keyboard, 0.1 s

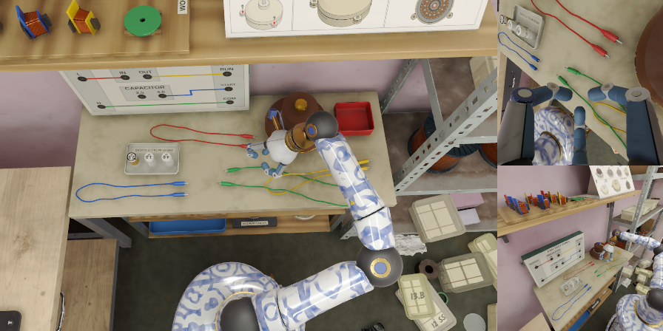R 26 1035 426, -54 84 4, 84 54 -7, 27, tips 0 -21 132, 19 10 132, -19 10 132. Base. Camera 1129, 0 93 36, 100 1 0

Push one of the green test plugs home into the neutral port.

> a1 f5 w4 q4
